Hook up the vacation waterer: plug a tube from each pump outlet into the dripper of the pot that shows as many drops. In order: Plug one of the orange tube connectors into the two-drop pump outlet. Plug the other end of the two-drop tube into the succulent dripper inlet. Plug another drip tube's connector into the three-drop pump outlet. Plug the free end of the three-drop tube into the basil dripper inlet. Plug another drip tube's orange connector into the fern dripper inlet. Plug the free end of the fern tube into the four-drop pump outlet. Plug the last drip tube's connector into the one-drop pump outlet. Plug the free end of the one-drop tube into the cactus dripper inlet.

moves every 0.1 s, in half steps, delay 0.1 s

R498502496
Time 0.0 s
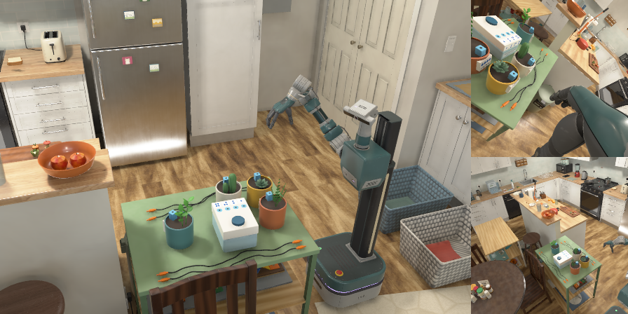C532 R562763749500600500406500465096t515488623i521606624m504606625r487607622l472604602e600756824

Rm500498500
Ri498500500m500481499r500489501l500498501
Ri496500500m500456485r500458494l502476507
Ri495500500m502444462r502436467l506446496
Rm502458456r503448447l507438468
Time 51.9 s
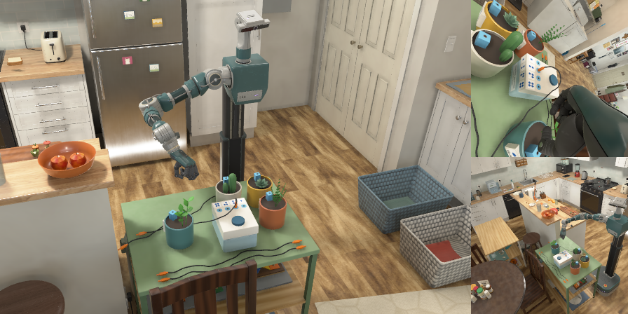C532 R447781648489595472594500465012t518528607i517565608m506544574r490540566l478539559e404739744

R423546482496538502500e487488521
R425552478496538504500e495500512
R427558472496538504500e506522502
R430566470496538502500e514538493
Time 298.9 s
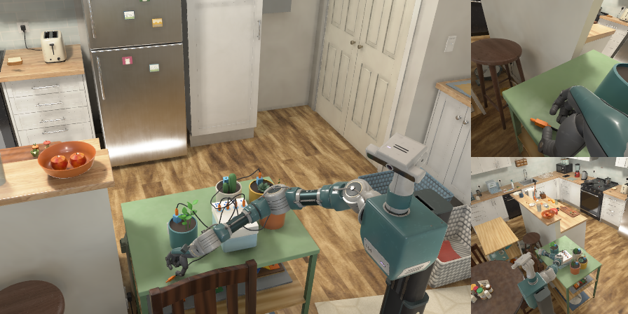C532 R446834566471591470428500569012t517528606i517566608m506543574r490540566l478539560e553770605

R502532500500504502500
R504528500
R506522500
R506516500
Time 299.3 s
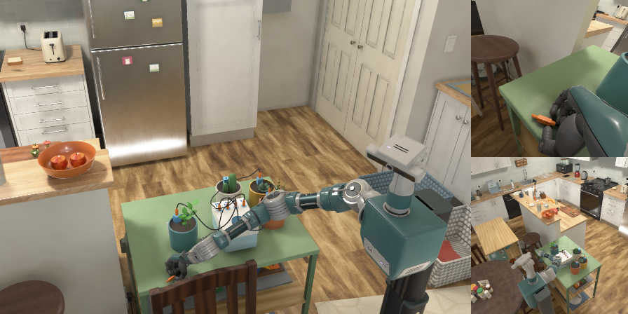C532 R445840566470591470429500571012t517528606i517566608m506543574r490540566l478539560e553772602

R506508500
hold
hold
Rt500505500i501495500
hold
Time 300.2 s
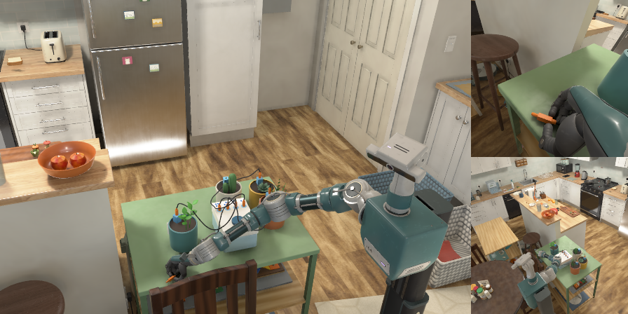C532 R445841566470591470429500571004t518533606i518561608m506543574r490540566l478539560e553773601

Rt500499500i500499500
R508502498t500502498i500497498m500500498r500501499l501500499
Rt501505497i501495496m500500497r500500497l501500497
Rt500507497i501494497m500500497
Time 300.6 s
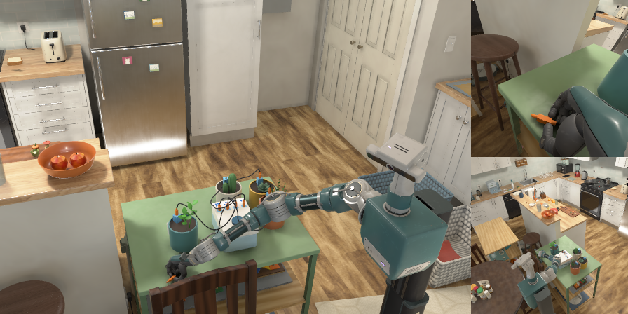C532 R445841566470591470429499571003t518533605i518558607m506543573r490540565l479539559e553773601

Rt500506498m500500497r500500497
Rt500503500i501497500m500500497r500500497l501501497
Rt500502499m500500497
Rt500503499i501496499m500500497r500500497
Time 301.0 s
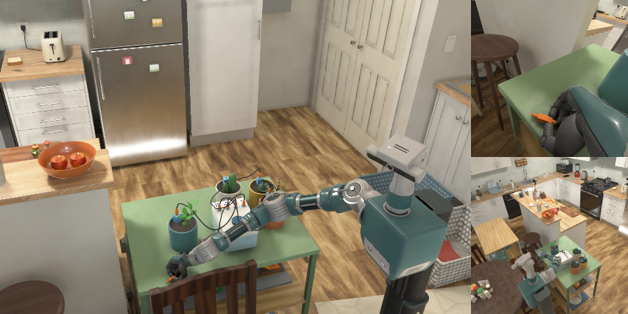C532 R445841566470591470429500571001t518534606i519557607m506543570r490540562l479539556e553773601

Rt500504498i500495498m500500497r500501497l500500498
R506492498t501510495i502489494r500501498
R506478498t502519489i504482488m500501498l500501499
R508460498500496498500t503524484i504478484r499501499l500501499e477484475
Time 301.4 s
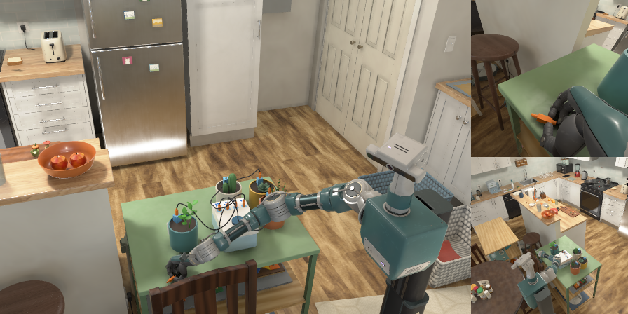C532 R445840565470591470429500571001t518534606i521556607m506543566r490541558l479540553e553773602

R512446497502490498500t503521487i502483488m500501498r499501498l500501498
R516436495506484496500t503518490i503485492m500500497
R521434489508476494500t502514493i502488494m500501497r500501498l500501498
R523434485508470492500
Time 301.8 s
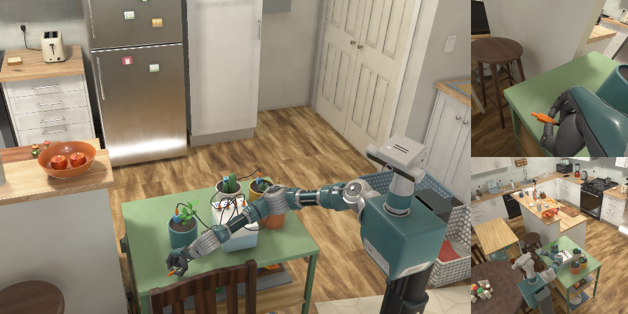C532 R447828564475592471423499564000t518535606i519556607m506544563r490541557l478541551e553766609

R525432483511468491500t502514492r500502499
R527434483512466493500
R527438483514466493500
R529444484514466493500e477474481
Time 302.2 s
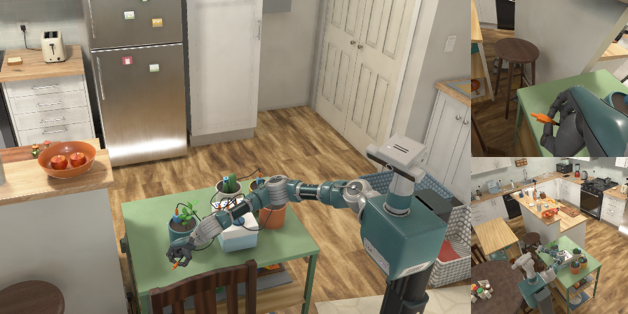C532 R451816562486595473411499546001t518535606i519556607m506545562r490543555l478542550e554760613

R529448482514466495500
R529448484514468497500t502516491i502486492m500500501
R529450482516468497500
R529452482516466497500t502515492i502487493
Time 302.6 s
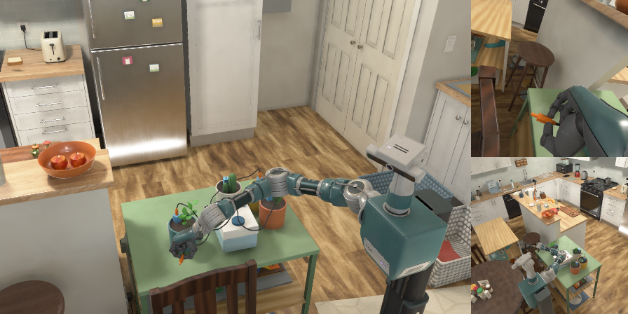C532 R457804558495598482402499522001t518535606i519556607m506545562r490543555l478542550e554753616

R529454482516466497500
R531454482516468499500
R531454482518468501500
R531456484518466501500
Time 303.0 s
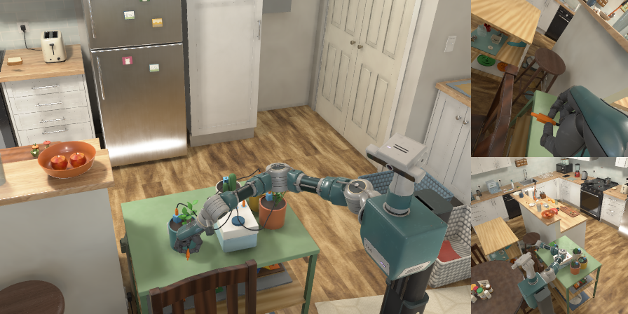C532 R463794555500600494400499497001t518535606i519556608m506545563r490543555l478542550e554749618

R531460482516466503500
R531462482514468505500
R531462482516468505500
R531464484516466505500
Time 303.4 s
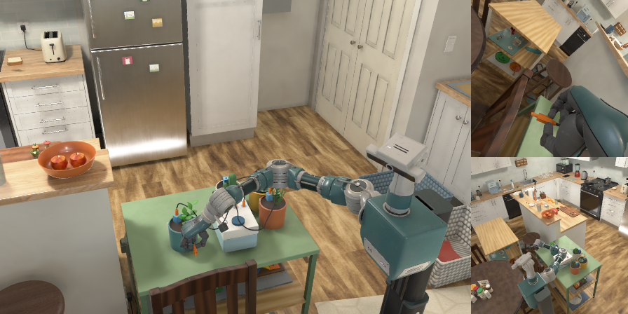C532 R469784551496600508405499469001t518535606i519556608m506545563r490543555l478542550e554745619

R533468484514466505500
R533468484514468507500e483488481
R533470482514468509500
R531472482512466509500
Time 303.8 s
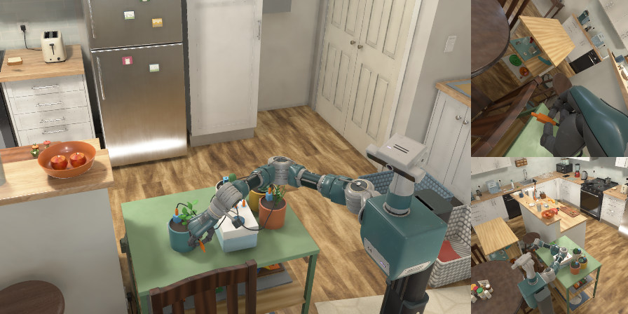C532 R475777549490598517414500448001t518535606i519556608m506545563r490543555l478542550e555742621

R533476484512466509500
R533478484511466511500
R533478484509466511500
R533478486509466511500
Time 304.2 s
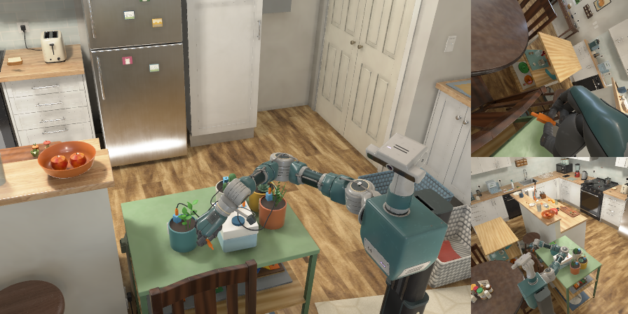C532 R480772545477595521431500428001t518535606i519556608m506545563r490543555l478542550e556740623

R533480486509466513500
R533480484507466512500
R533480486507468512500
R533482486507468512500
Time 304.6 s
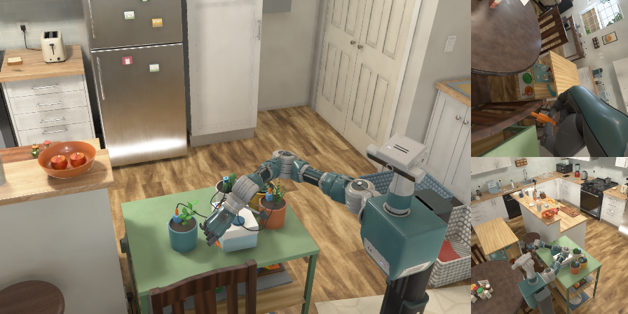C532 R487766542462590519454500411001t518535606i519556608m506545563r490543555l478542550e559739626

R533484486505468512500
R529484488503470512500
R525488491501476510500
R516492495502484506500
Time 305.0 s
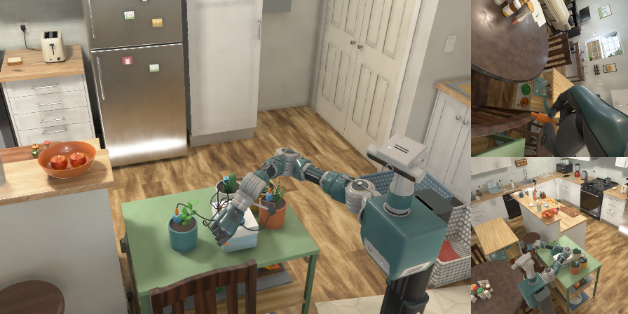C532 R492763539450585513476500403001t518535606i519556608m506545563r490543555l478542550e562738629

hold
hold
R504500498
hold
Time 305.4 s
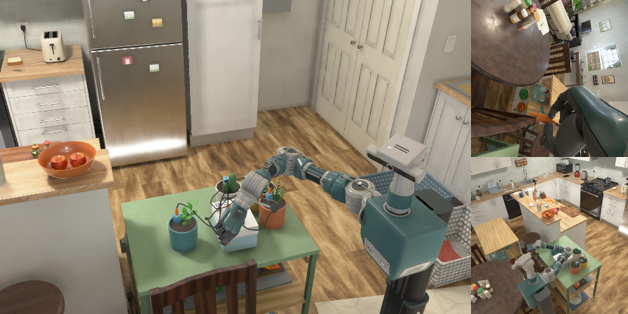C532 R493762539448584511481500402001t518535606i519556608m506545563r490543555l478542550e563738629

hold
B497499501
B488496503
B476491505
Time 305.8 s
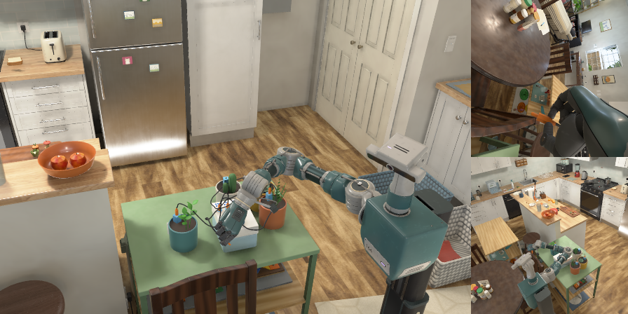C532 R494762539448585511481501402001t518535606i519556608m506545563r490543555l478542550e564738630

B463487507
B453483509
B446480511
B443479512
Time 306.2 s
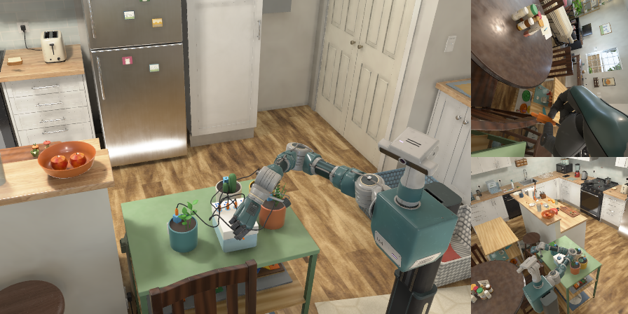C532 R508762547447585509483500401001t518535606i519556608m506545563r490543555l478542550e573738638

R500502496 B443479513
B446480512
B449482513
B456485511
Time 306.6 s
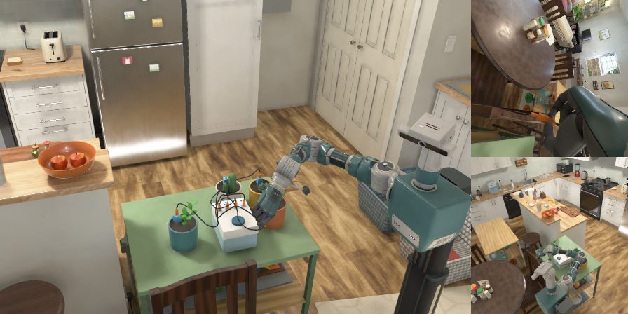C532 R527762563447585507486499401001t518535606i519556608m506545563r490543555l478542550e588738652

B468490507
B480494503
Rt502515491i502488494
B498496499
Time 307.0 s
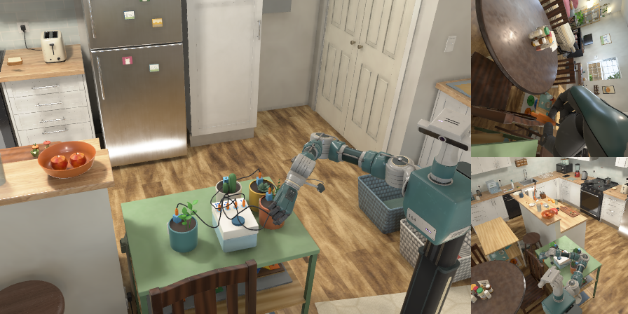C532 R539761564447584506489501401001t518535606i520556608m506545563r490543555l478542550e595739658

B498489502
B494480505
B490472506
Rt505515491i497488493 B487466506
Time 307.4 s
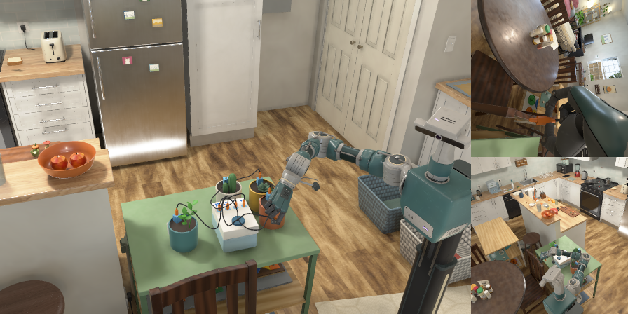C532 R536762569447585506490501401000t516535606i524555608m506545563r490543555l478542550e594739662

B485461507
B484458508
Ri502488494 B483456509
B483455510
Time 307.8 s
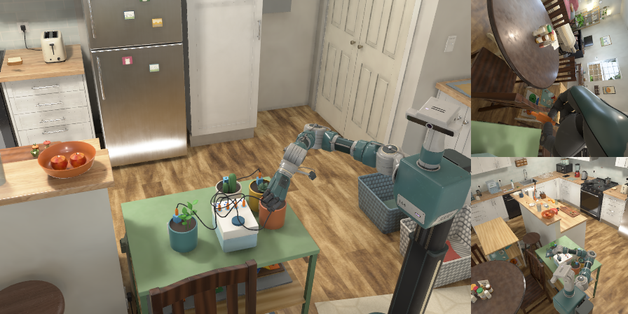C532 R535762585447585505492500400001t519535606i519556608m506545563r490543555l478542550e591739678

B484455510
B484457509
B485461508
B487465507
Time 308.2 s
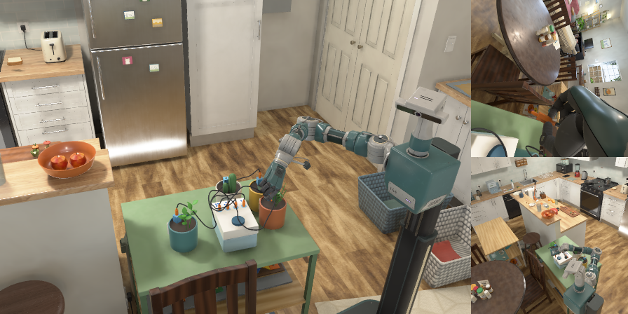C532 R532762603447585503495500400001t519535606i519556608m506545563r490543555l478542550e585739699

B489471506
B492477505
B494485503
B497492501
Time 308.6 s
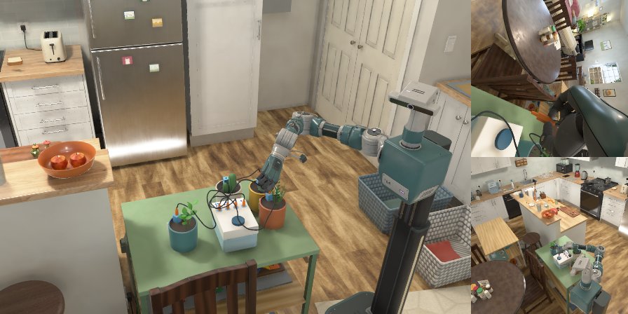C532 R531762612447585502496500400001t519535606i519556608m506545563r490543555l478542550e582739708

B498496501
B498493502
B496485503
B494476504
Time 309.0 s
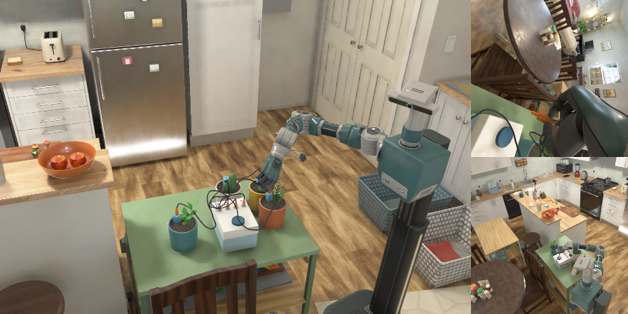C532 R530762613447585502497501400001t519535606i519556608m506545563r490543555l478542550e581739712

B492469505
B491463507
B490459508
B489457508
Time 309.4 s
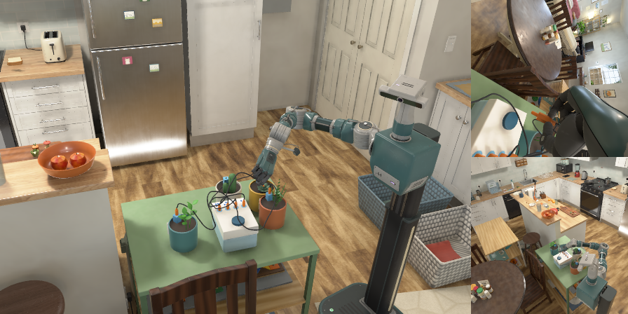C532 R526762625447585501499500400001t519535606i519556608m506545563r490543555l478542550e577739721

B488456508
B488455509
B489455509
B490457508
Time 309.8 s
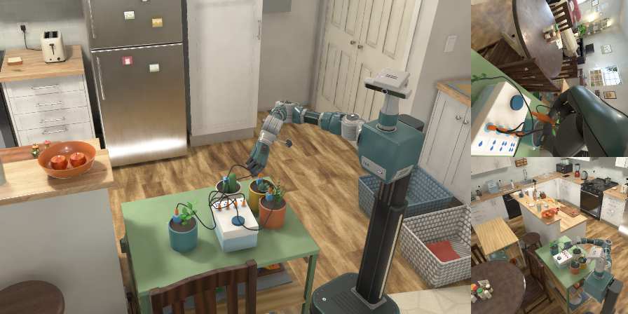C532 R520762642447585499502500400001t519535606i519556608m506545563r490543555l478542550e566739742

B491460508
B493465507
B494470506
B496477505
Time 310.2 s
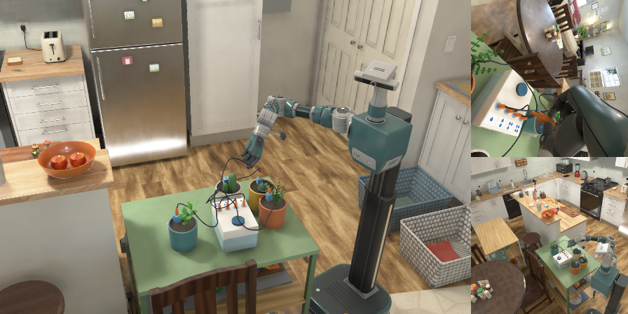C532 R516762653447584498504500400001t519535606i519556608m506545563r490543555l478542550e561739752

B497485503
B499493502
B499497501
B498494502
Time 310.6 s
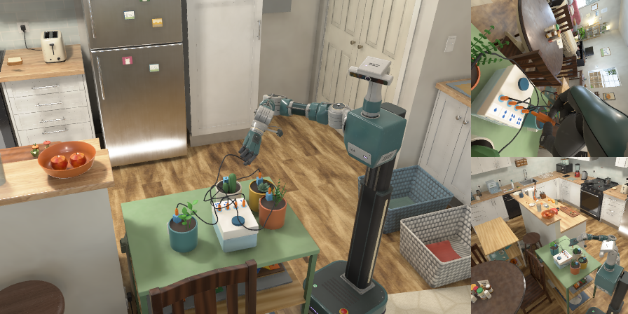C532 R514762657447584498504500400001t519535606i519556608m506545563r490543555l478542550e555739754

B495486503
B491477504
B489470505
B488465506
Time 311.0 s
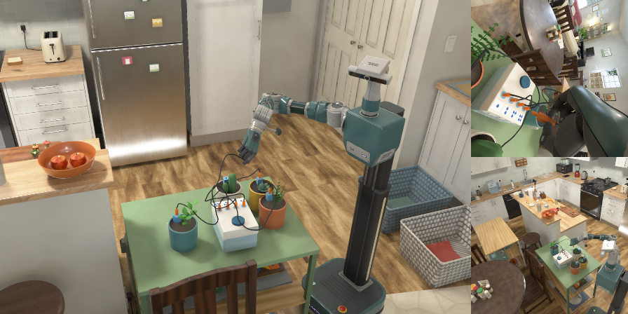C532 R512762663447584497505500400001t519535606i519556608m506545563r490543555l478542550e553739760

B487462508
B486459509
B485457509
B484456508
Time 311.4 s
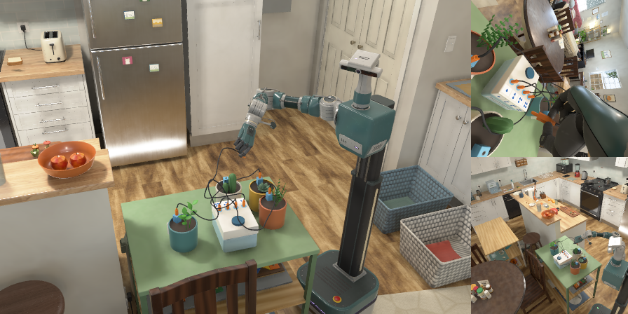C532 R507762678447584496508500400001t519535606i519556608m506545563r490543555l478542550e545739777

B484457508
B485459508
Rt501515491i502488493 B487461508
B488465507
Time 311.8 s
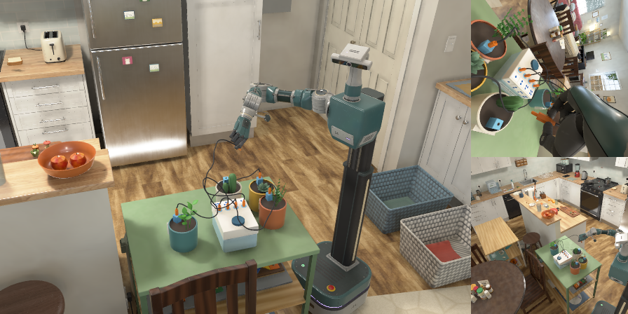C532 R503762694447584494510500401001t519535606i520556608m506545563r490543555l478542550e538739793

B490470506
B492477504
B494483503
B496489503
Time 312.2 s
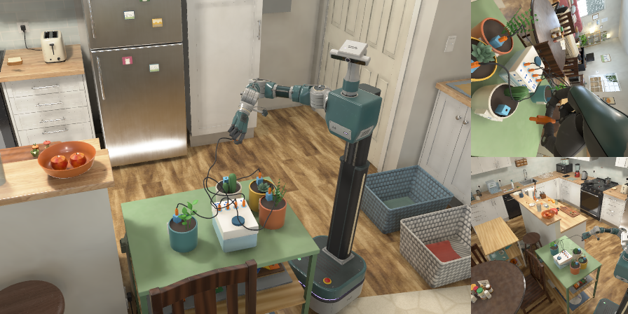C532 R500762703447585494512500401000t516535606i524555608m506545563r490543555l478542550e533740803

hold
hold
Rt505515491i498488493
hold
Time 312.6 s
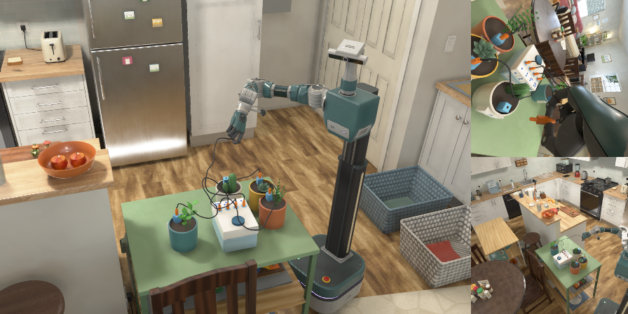C532 R500761703447584494512500401000t516535606i522556608m506545563r490543555l478542550e533740803

hold
Ri503489494
hold
hold
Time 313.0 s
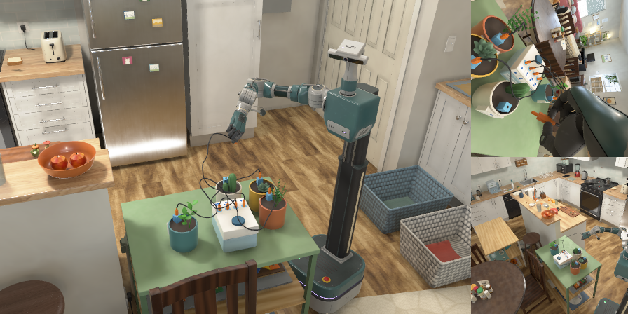C532 R500762703447585494512500401001t519535606i519556608m506545563r490543555l478542550e533740804

hold
R500502496
hold
hold
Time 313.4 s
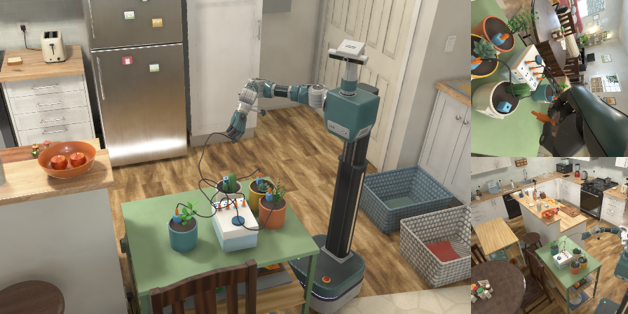C532 R500761703447584494512500401001t519535606i519556608m506545563r490543555l478542550e533739804

hold
R498506494500496504500
R498508492499492510500
R500512492497488514500
R501514490497484516500
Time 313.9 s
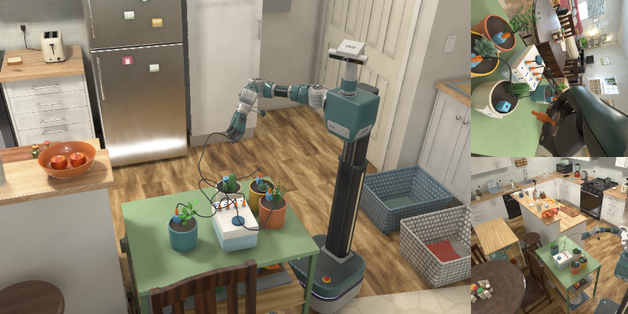C532 R500762703443582491516500401001t519535606i519556608m506545563r490543555l478542550e533740805

R499516490497480520500
R499518488495478522500
R499520488493478524500
R497520490491476526500
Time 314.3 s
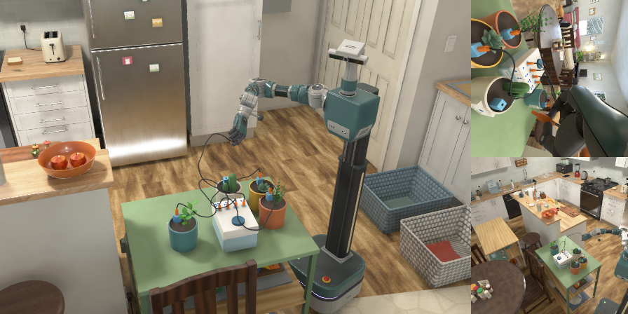C532 R499764701435573480529500404001t519535606i519556608m506545563r490543555l478542550e535741808

R499520488489476523500
R497522488489476523500
R499522486489474523500
R499522486487474521500
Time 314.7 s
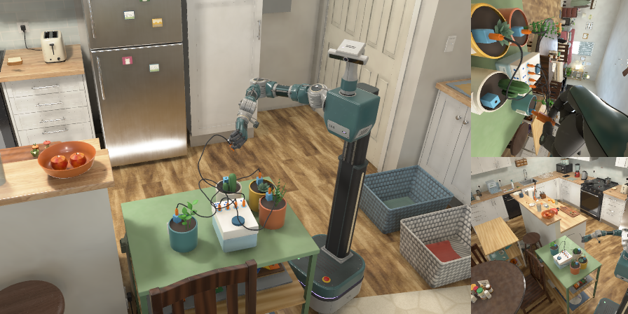C532 R498768699427556460548500412001t519535606i519556608m506545563r490543555l478542550e539743814

R503522484487474519500
R503522484485476519500
R499518484485478519500
R497516484485480517500e519532519
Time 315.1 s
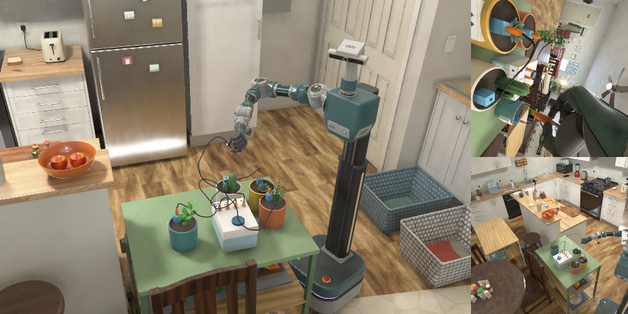C532 R498771696430540441564499423001t519535606i519556608m506545563r490543555l478542550e540745816

R499516484485482517500e521550515
R499518486487484515500e523560511
R497516486487484513500
R497518488489486511500
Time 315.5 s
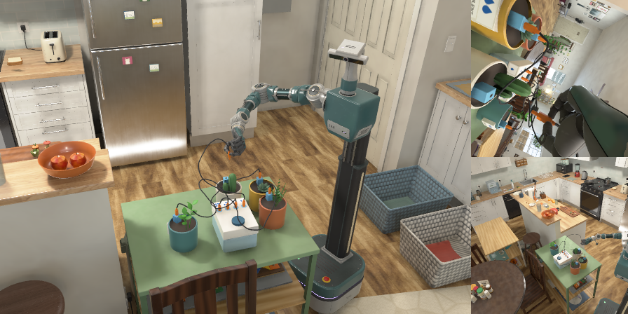C532 R497774694434525429573499432001t519535606i519556608m506545563r490543555l478542550e543758815

R496522492492490508500
R498528494496494504500
R500524494498498502500e521528511
Re517516513
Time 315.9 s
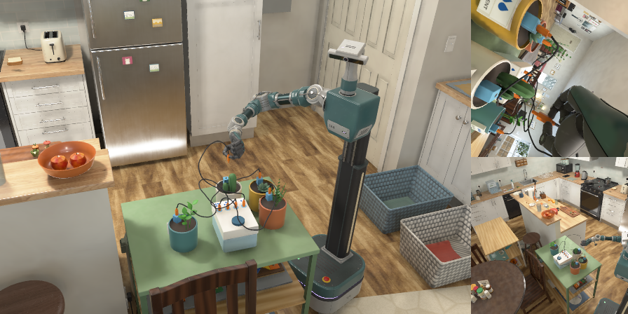C532 R497779694438518424578499437001t520535606i519556608m506545563r490543555l478542550e545766813

R498504494
hold
Rt501515491
hold
